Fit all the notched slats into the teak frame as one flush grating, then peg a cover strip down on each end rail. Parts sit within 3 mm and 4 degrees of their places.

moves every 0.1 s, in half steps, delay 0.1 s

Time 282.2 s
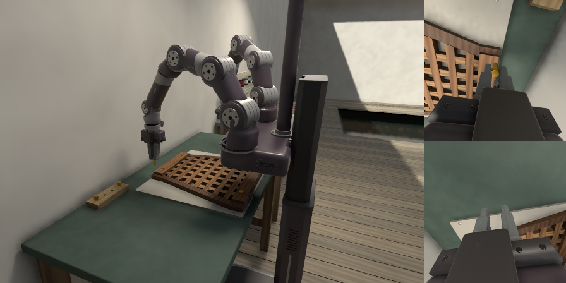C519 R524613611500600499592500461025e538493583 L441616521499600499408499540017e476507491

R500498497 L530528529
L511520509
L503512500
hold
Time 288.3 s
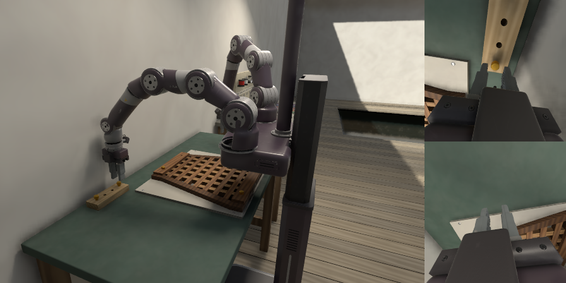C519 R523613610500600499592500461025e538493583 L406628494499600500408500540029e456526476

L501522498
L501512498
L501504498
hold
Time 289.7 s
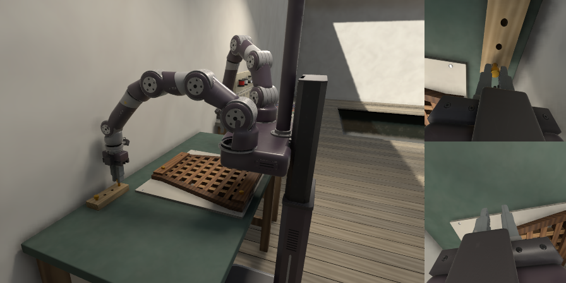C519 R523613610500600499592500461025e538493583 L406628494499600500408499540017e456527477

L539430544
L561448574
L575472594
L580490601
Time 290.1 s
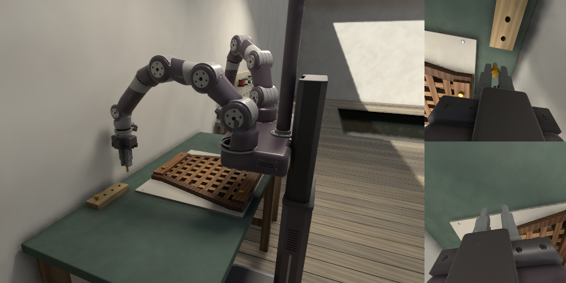C519 R523613610500600499592500461025e538493583 L417615509499600500408499540017e465514484

L581498602
L581500602
L582500600
L582500600
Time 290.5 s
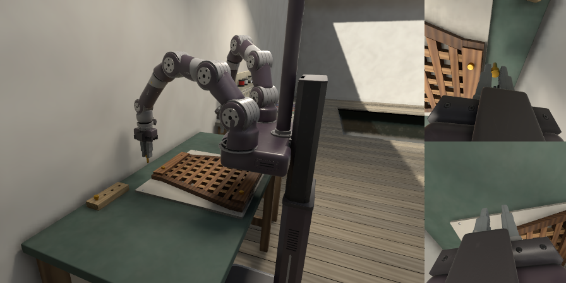C519 R523613611500600499592500461025e538493583 L434615531499600499408499540017e474513497

L581500602
L581500602
L582500600
L581502599
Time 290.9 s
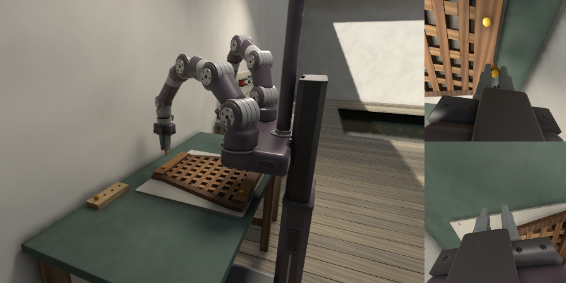C519 R523613611500600499592500461025e538493583 L449615550499600500408499540017e482514506

L572514588
L558526571
L536528541
L514524515
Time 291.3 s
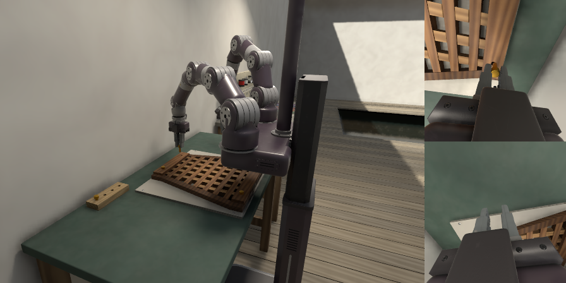C519 R523613611500600499592500461025e538493583 L463619568499600500408499540017e490522516

L504512501
hold
hold
L501500498
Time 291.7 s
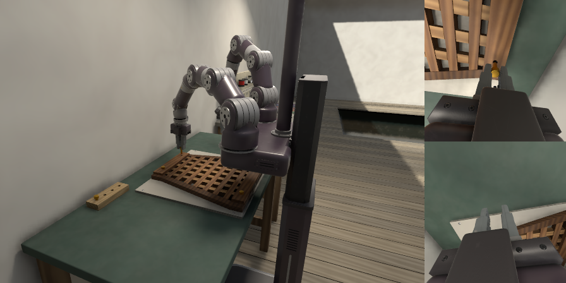C519 R523613611500600499592500461025e538493583 L464621569499600500408499540017e491524518

hold
hold
L500504497
L501512498
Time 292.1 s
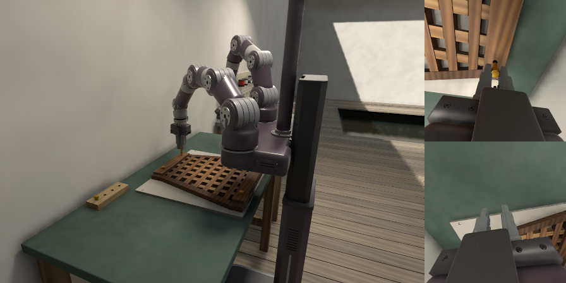C519 R523613611500600499592500461025e538493583 L464622569499600500408499540017e490525518

L501514498
L501508498
hold
L501500498
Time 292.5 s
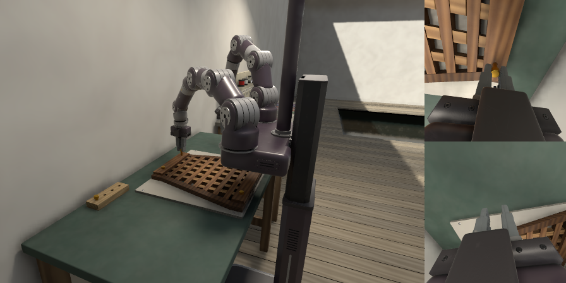C519 R523613611500600499592500461025e538493583 L464624569499600500408499540017e490527519

hold
hold
L503504497
L503512497
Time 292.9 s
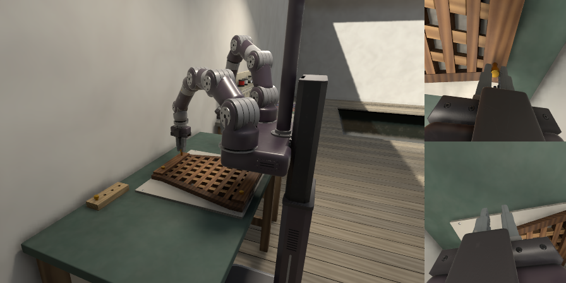C519 R523613611500600499592500461025e538493583 L464625569499600500408499540017e490527519

L503518497
L501518498
L501518498
L500516497
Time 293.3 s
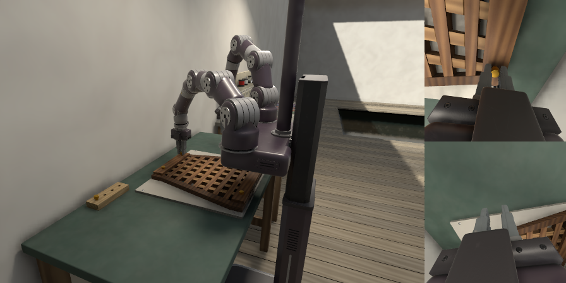C519 R523613611500600499592500461025e538493583 L464630569500600500408500540017e490531520

hold
hold
L500500497502500501510
L500500497502500501508
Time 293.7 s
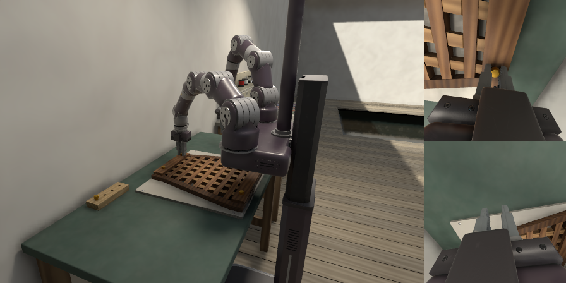C519 R523613611500600499592500461025e538493583 L464631569499600501408499540018e490531520

hold
hold
hold
hold
L501484496
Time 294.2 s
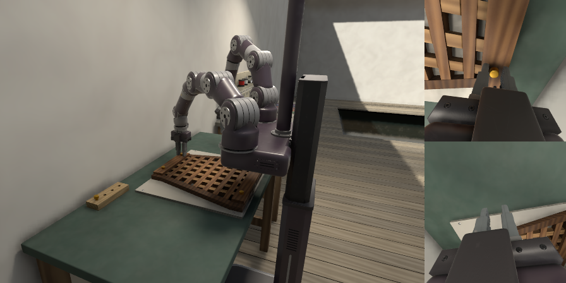C519 R523613611500600499592500461025e538493583 L464631569499600501408499540025e490531520

L495470488500500500504
L476462461
L455462432
L440474411
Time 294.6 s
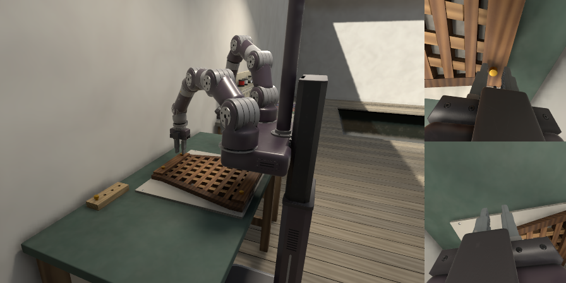C519 R523613611500600499592500461025e538493583 L460625564499600501408499540029e487523515

L433490397
L430498392
L428498393
L428498393
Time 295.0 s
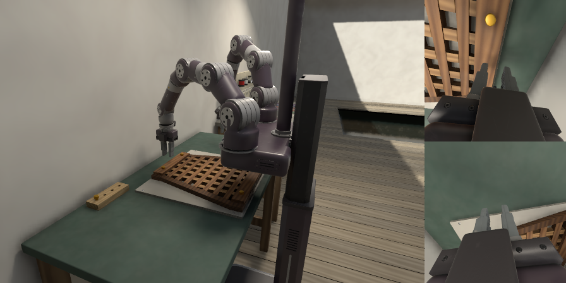C519 R523613611500600499592500461025e538493583 L448623545499600501408499540029e480518506

L430498392
L430498392
L428500390
L427500392
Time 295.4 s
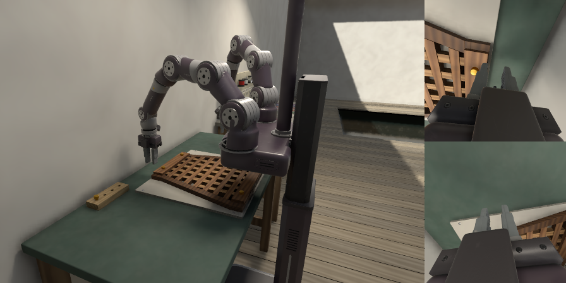C519 R523613611500600499592500461025e538493583 L432623522499600501408499540029e471515493

L428500393
L428502393
L427504392
L428506390
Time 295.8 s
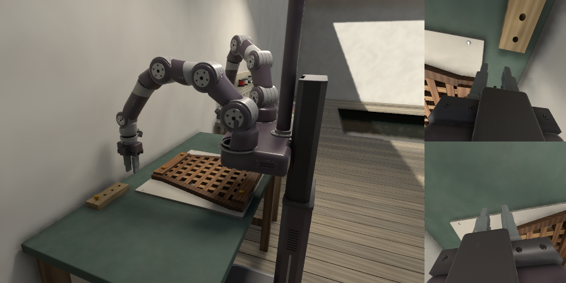C519 R523613611500600499592500461025e538493584 L416623500500600501408499540029e462517480

L428504390
L428504393
L435506401
L451504426
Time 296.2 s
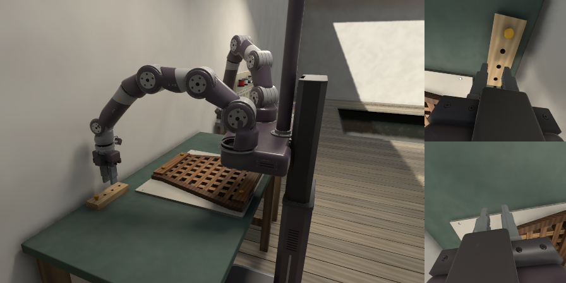C519 R523613610500600499592500461025e538493583 L401624477500600501408500540029e454524466

L470502455
L489500480
L498498493
hold
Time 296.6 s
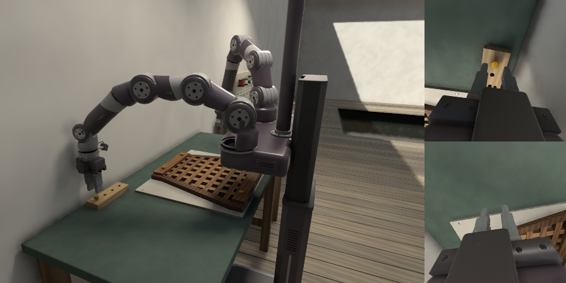C519 R523613610500600500592500461025e538493583 L393625466500600500408500540029e451529460

hold
hold
hold
L502498501
hold
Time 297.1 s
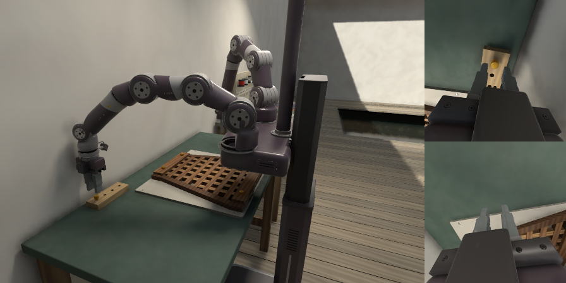C519 R523613610500600499592500461025e538493583 L393625466499600500408499540029e451529460

hold
L503500500
hold
hold
L503510500
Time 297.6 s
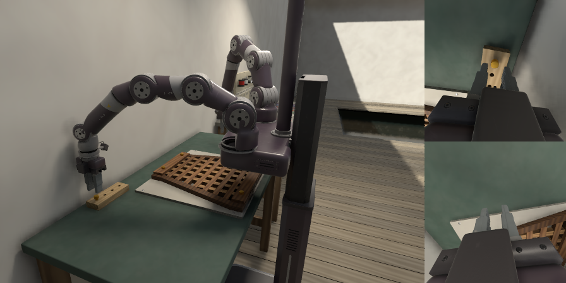C519 R523613610500600499592500461025e538493583 L393625467499600500408499540029e451529460

L503522500
L501530498
L501530498
L501522498
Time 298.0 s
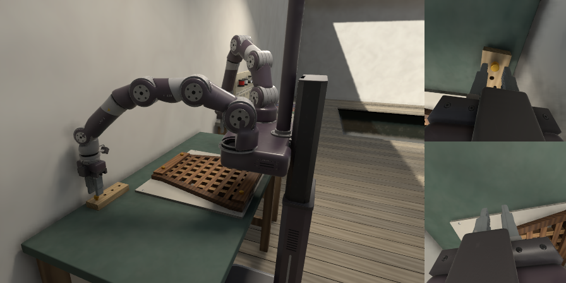C519 R523613610500600499592500461025e538493583 L393630467499600500408499540029e450534460

L503512500
hold
hold
L501498498
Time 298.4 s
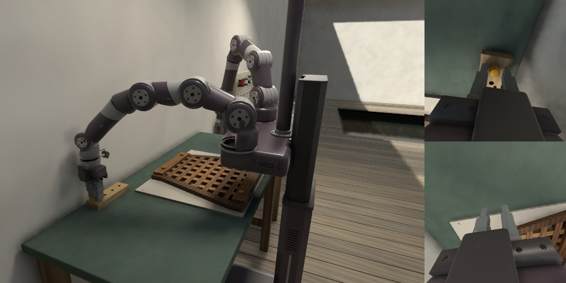C519 R523613610500600499592500461025e538493583 L393633467499600500408499540029e450535461

L501498498500500500471
hold
hold
hold
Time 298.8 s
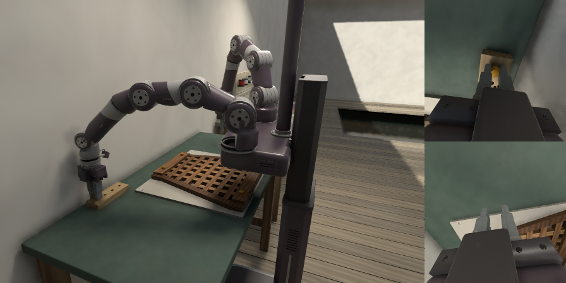C519 R523613610500600499592500461025e538493583 L393633467499600500408499540017e450535460

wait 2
L501486498
L503470500
L507446501
L516428506
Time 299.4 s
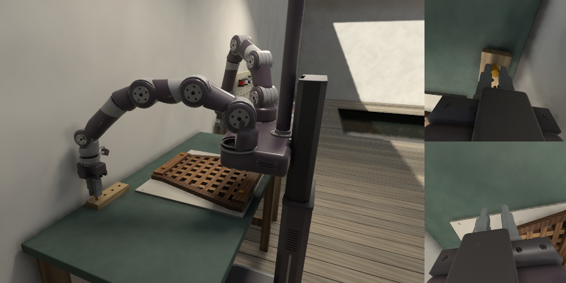C519 R523613610500600499592500461025e538493583 L394629467499600500408499540017e450533460

L542428525
L570442545
L591466557
L599486562
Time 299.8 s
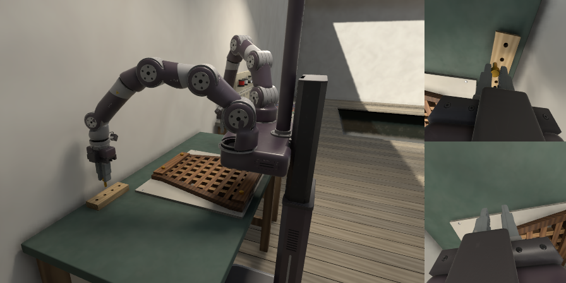C519 R523613610500600499592500461025e538493583 L407616475498600500408498540017e459513465

L603496565500500497500
L604498566
L605498565
L604498563
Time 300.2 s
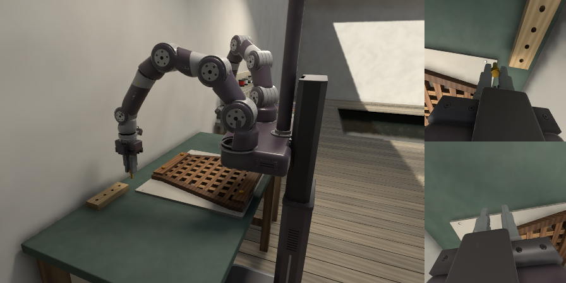C519 R523613610500600499592499461025e538493583 L426615487499600499408499540017e467506472

L604498563
L604500563
L603500565
L603500565
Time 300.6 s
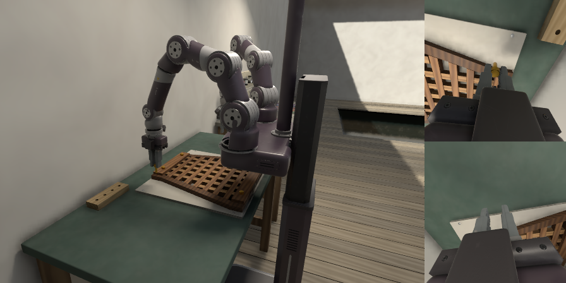C519 R523613611500600499592500461025e538493583 L447615501499600500408499540017e478500480

L605500565
L604500563
L604502563501500498500
L604504563
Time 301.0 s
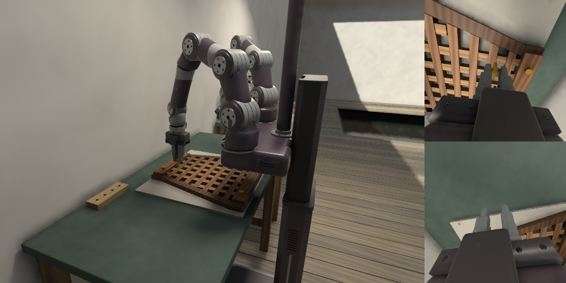C519 R523613611500600499592500461025e538494583 L470616515499600500408499540017e490497489

L601506564
L601506564
L602504562
L595504558
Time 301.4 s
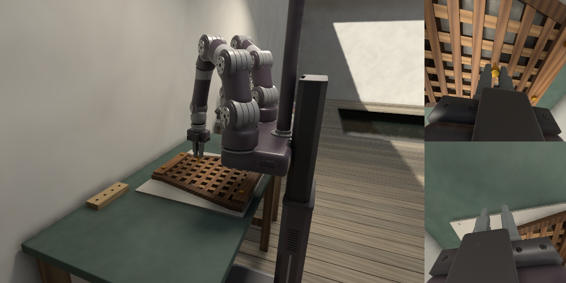C519 R523613611500600499592499461025e538494584 L491617529499600500408499540017e503498499

L570502542501500498500
L541500523
L519500509
hold
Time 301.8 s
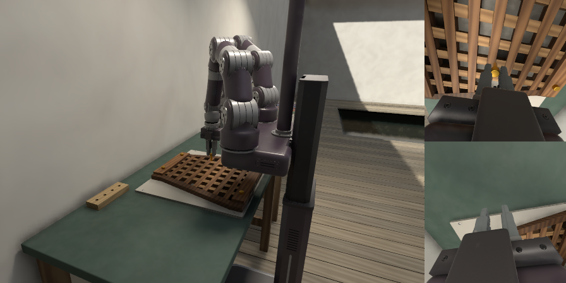C519 R524613611500600499592500461025e538493583 L504618537499600500408499540017e512499504

hold
hold
hold
B494497500
B484491500
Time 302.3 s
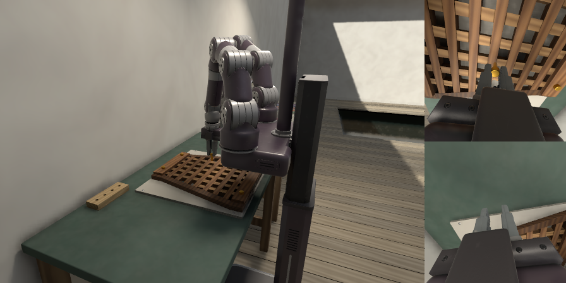C519 R523613611500600499592500461025e538493583 L504618537499600500408499540017e512500505

B472484500
B462478499
B454474499
B448471500
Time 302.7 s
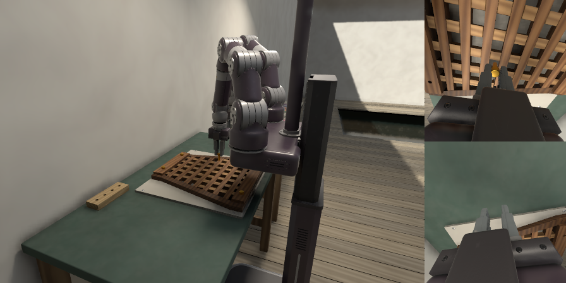C519 R539613612500600500592500461025e557493586 L519618539500600500408499540017e531499507

B445469500
B446469499
B448470499
L498500499 B453473499
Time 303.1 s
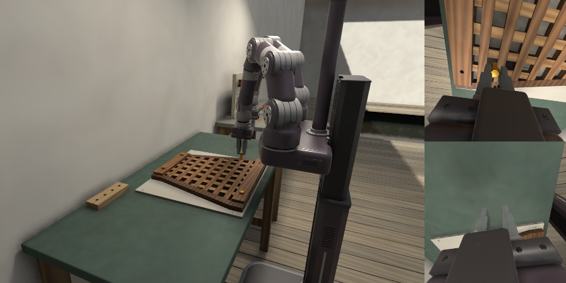C519 R566613615500600499592500461025e583494589 L546617542499600500408499540017e557500510

B460477500
B470483500
B481489500
B492495500
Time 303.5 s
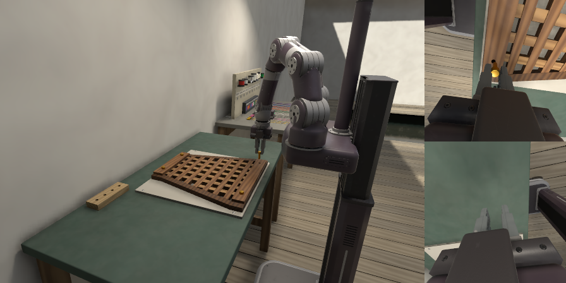C519 R584613618500600499592500461025e597494591 L564618545499600500408499540017e571500512

hold
hold
hold
hold
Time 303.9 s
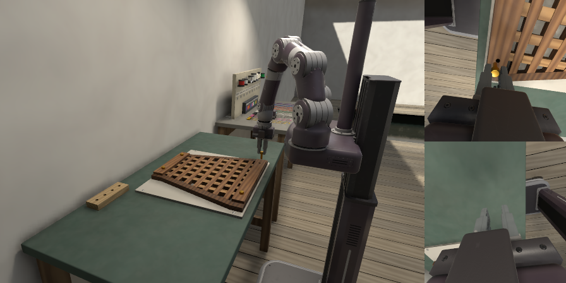C519 R584613618500600500592500461025e600493591 L565618545500600500408500540017e573500512

hold
hold
hold
hold
